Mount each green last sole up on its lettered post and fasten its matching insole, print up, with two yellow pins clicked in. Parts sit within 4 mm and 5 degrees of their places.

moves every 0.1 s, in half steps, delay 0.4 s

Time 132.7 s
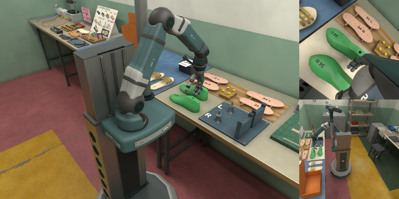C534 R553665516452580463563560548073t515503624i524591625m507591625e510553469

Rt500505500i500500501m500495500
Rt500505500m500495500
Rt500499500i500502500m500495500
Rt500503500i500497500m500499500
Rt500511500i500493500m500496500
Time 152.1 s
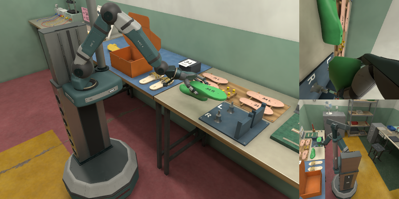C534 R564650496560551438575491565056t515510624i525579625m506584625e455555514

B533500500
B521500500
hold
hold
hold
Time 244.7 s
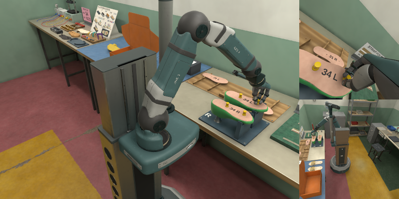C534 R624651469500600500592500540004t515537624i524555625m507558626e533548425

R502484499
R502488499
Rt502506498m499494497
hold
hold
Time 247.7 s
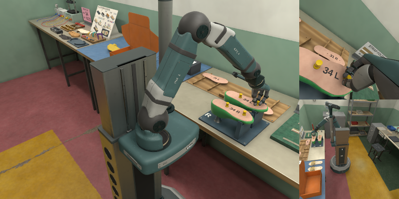C534 R624653469500600500592500540003t515538624i524554625m506557625e534549425

Ri499495498m500493497
hold
hold
R500496500
R500492500
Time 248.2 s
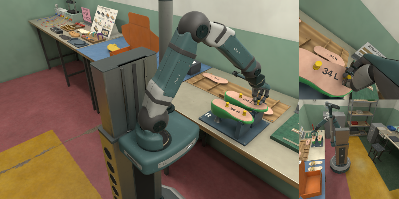C534 R624652469500600500592500540003t515538624i524554626m506558626e533548425

R500486500
R499482498
R499484498
R500488500
hold
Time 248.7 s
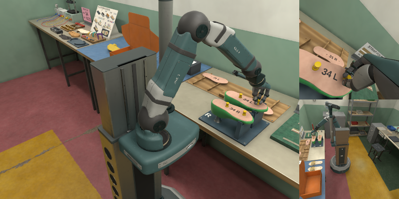C534 R624651469500600500592500540003t515538624i524554625m506558626e533548425

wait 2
R500502500
R500504500
R499508498
R499510498
R497512499
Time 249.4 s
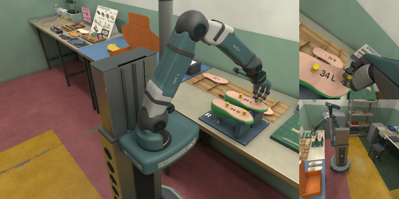C534 R624648469500600500592500540003t515538624i524554625m506558626e531547424

R498512501
R498510501
R498508501t502511497
hold
hold
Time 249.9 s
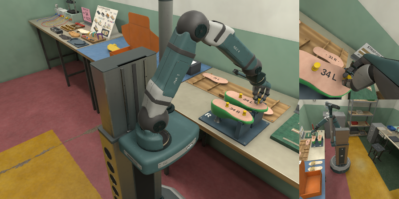C534 R624650469500600500592500540003t515538624i524554625m506558626e532548424

R500500500
hold
Rt502513495i499494498m499492496
R498502501t502516494i498493497m499490495
R498506501t502517493
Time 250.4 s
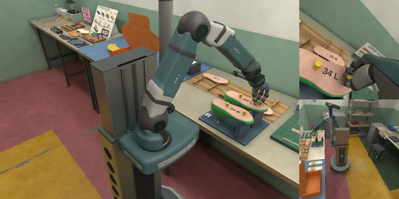C534 R624651469500600500592500540003t515538624i524554625m506558626e533548425

R500512500t502516494i498492497
R500514500
R497516499t502517494m500490495
R497522499t502519492i497491496m500488494
R498526501t502521491i497490496m500487494
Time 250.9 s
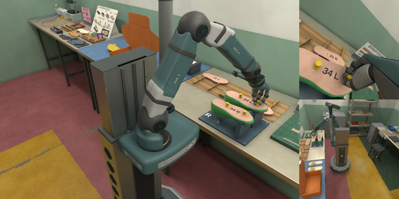C534 R624652469500600500592500540002t516539624i524554625m506557626e533548425

R498528501t502523490m500488494
hold
R498526501
R498514501
R498500501
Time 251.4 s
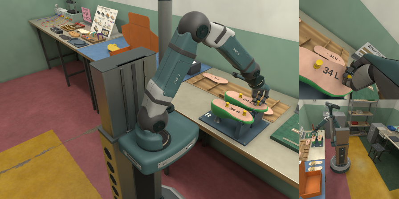C534 R624653469501600501592499540001t516539624i524553625m506557625e534549425

R499496503
R499494503
Rt501516494i498492497m499490495
Rm499489495
Rt501515494i498493497m500490495
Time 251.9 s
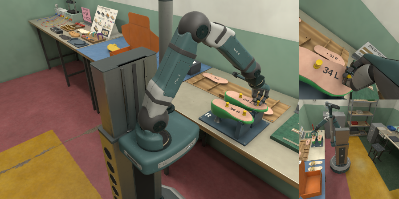C534 R624653469500600500592500540001t516539624i524553625m506558626e533548425

Rm500490495
R500498500
R500496500t502517493i497492497m499488494
R500492500t502515494i498493497m500489495
R500486500
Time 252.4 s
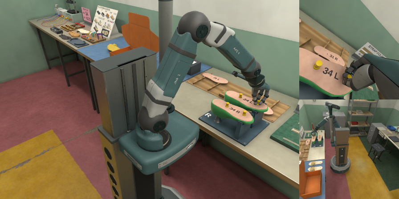C534 R624652469500600500591500540001t516540624i524553625m506558626e533548425

R500482500
R499484498
R499488498
hold
hold
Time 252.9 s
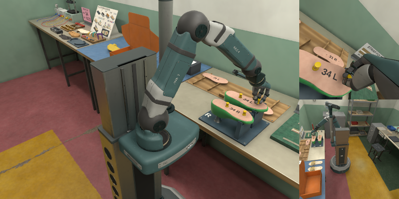C534 R624650469500600500592500540001t516540624i524553625m506558626e532548425

hold
R500502500
R500506500
R502508499
R502510499
R500512500
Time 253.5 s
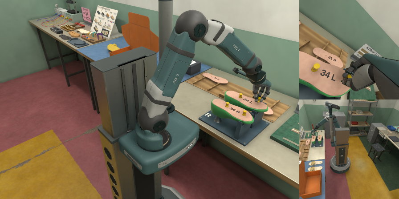C534 R624648469500600500592500540001t516540624i524553625m507558626e531547424

R498512501
R497510499
R497508499
hold
hold
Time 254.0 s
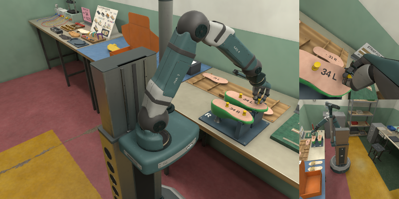C534 R624650469500600500592500540001t516540624i524553625m507558626e532548424

hold
R498502501t503519492i497491497m499486493
R498506501t503520491i497491496m499486492
R498510501t503521491i497490496m499485492
R498514501
R498516501t503522490
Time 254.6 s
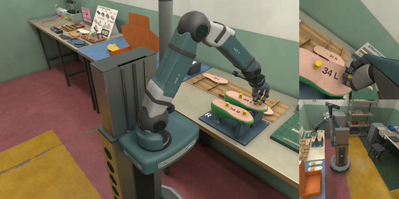C534 R624652469500600500592500540001t516540624i524553625m506558626e533548425

R498522501t503526488i497489495m499484492
R498526501t504529486i496487494m499483491
R496532502t502530485i496486494
R495536503
R495540503m495483492
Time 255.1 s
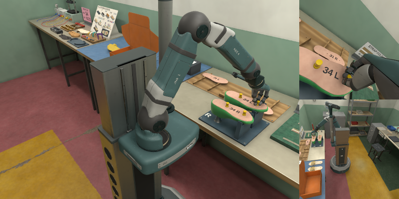C534 R624653469501600500591499540001t517539624i524553625m506558625e533548425

hold
R496536502
R496520500
R496502500
R496498502
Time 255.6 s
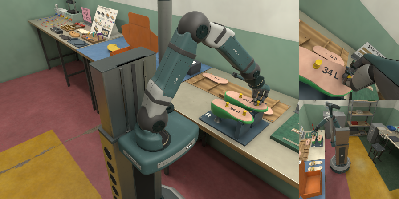C534 R624653469502600501592498540001t517539624i524551624m510558625e534549425

R499496503
R499496503t503528487i497490495m496483492
Rt503522491i497493497m496486494
Rm496485493
Rt504525489i497492496m496484492
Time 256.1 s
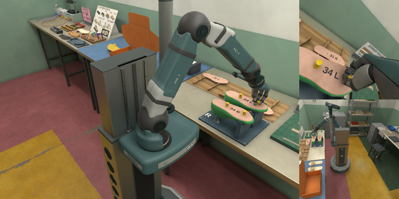C534 R623652469500600500591500540001t516539624i524550624m510559626e533548425

Rt503521491i498492496m498485493
R502496499m498485493
R502490499
R502486499
R501484497
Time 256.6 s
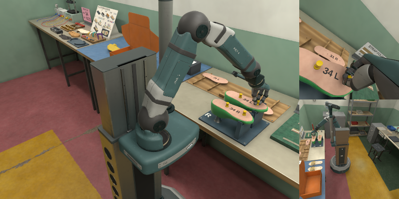C534 R623652469500600500591500540001t515540624i523551624m507559626e533548425

R501486497
R500488500
hold
R500498500
hold
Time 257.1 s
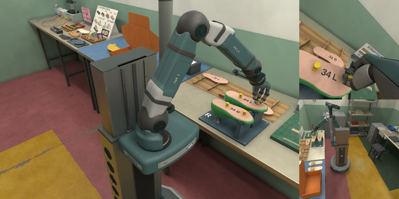C534 R624649469500600500592500540000t515540624i524551624m507559626e532548424

hold
R500502500501498497500
R498502501501498493500
R496504500502496490500
R494506501501494488500
R494506501500494491500
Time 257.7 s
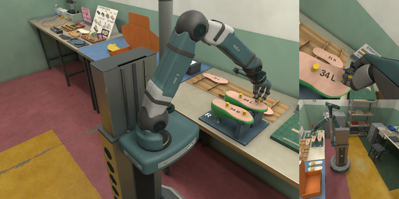C534 R624648469500600500592500540000t515540624i524551624m507559626e531547424

R496504502501496493500
hold
hold
hold
R499502498
